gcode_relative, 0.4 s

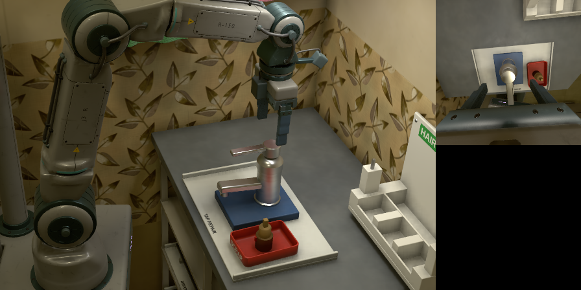R 466 142 1058, 0 1 -100, 28 -96 -1, 90. Camera 268 -1086 1853, 6 82 -56, 100 -5 3

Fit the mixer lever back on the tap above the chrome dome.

G91 G1 X-46.6 Y-13.3 Z36.8
